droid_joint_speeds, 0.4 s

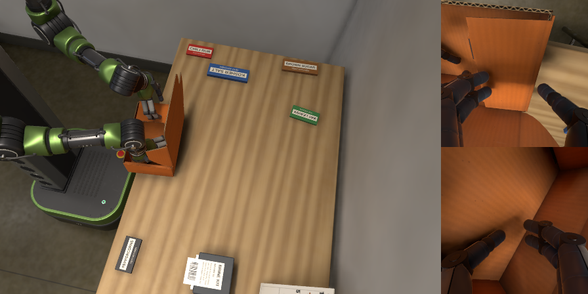R joints -20 2 84 -2 -89 -30, 499 -23 29, 39 47 -79, 50 61 61, 25, tips 0 -21 145, 12 21 147, -12 21 147. L joints -28 -3 103 -39 -105 -59, 452 107 103, 28 -6 -96, -8 99 -8, 64, tips 0 40 145, 12 -42 146, -12 -39 147. Torso joints 719. Base. Camera 783 -508 1200, -6 42 -91, 98 20 2

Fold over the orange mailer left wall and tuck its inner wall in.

[0.00, 0.00, 0.00, 0.00, 0.00, 0.00, 0.54, 0.000, 0.000, 0.000, 0.000, 0.000, 0.000, 0.000, 0.000, 0.000, 0.16, 0.14, -0.33, 0.24, 0.06, -0.14, 0.51, 0.000, -0.008, 0.002, 0.000, 0.011, 0.002, 0.000, 0.009, 0.000, 0.000, 0.000, 0.000, 0.000]
